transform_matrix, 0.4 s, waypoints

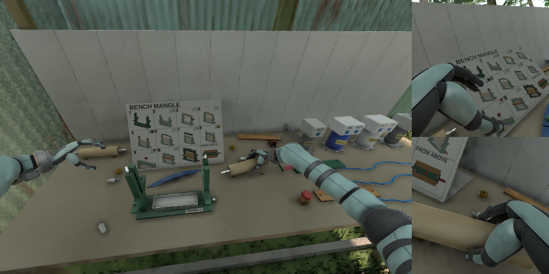R 633 -260 44, -1 46 -89, 100 5 1, 36, tips 8 15 104, 22 64 105, 4 64 106. L 562 331 199, 22 -70 -68, -84 22 -50, 61, tips 13 -2 105, 18 -76 106, 4 -77 105. Base. Camera 137 -7 575, 81 -7 -59, -8 -100 1
right matrix: -0.044 0.999 -0.014 0.633 0.885 0.046 0.464 -0.260 0.464 0.008 -0.886 0.044; gripper: 0.036; thumb: 0.008 0.015 0.104; index: 0.022 0.064 0.105; middle: 0.004 0.064 0.106
left matrix: -0.497 -0.839 0.220 0.562 -0.683 0.222 -0.695 0.331 0.535 -0.496 -0.684 0.199; gripper: 0.061; thumb: 0.013 -0.002 0.105; index: 0.018 -0.076 0.106; middle: 0.004 -0.077 0.105
base: 0.000 0.000 0.000

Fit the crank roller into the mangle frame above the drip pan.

right matrix: -0.090 0.994 0.064 0.622 0.907 0.056 0.418 -0.223 0.412 0.095 -0.906 0.132; gripper: 0.021; thumb: 0.019 0.050 0.091; index: 0.017 0.039 0.098; middle: 0.004 0.050 0.101
left matrix: -0.497 -0.839 0.221 0.562 -0.683 0.222 -0.696 0.332 0.535 -0.497 -0.684 0.200; middle: 0.004 -0.076 0.105
